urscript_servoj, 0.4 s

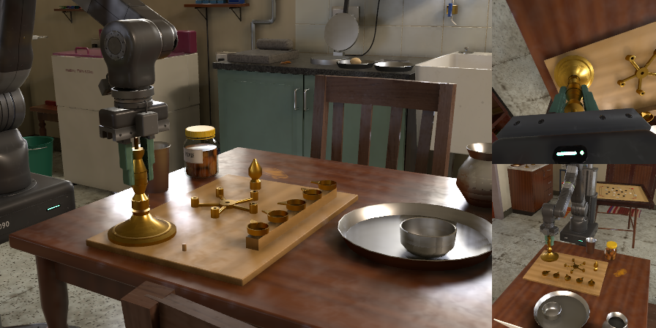R joints -2 34 88 0 59 -167, 541 -46 869, 0 0 -100, 18 98 0, 29. Torso joints 357. Base. Camera 1293 -809 1181, -55 79 -27, 83 56 -2
servoj([-0.0407, 0.5882, 1.5286, 0.0006, 1.0285, -2.9211])
rq_move(188)
set_torso([0.357])
set_base([0.000, 0.000, 0.0000])

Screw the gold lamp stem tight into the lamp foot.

servoj([-0.0382, 0.5873, 1.5316, 0.0065, 1.0168, -2.3487])
rq_move(255)
set_base([0.000, 0.000, -0.0005])
